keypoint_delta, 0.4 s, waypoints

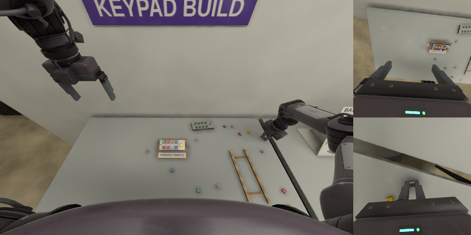R 567 678 371, 0 100 0, 37 0 -93, 15. L -276 263 300, 0 100 0, 100 0 0, 110. Base. Head 0 51. Camera 694, 0 78 62, 100 0 0

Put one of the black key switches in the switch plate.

R460459512506499488494499515 L500500500 B500500500
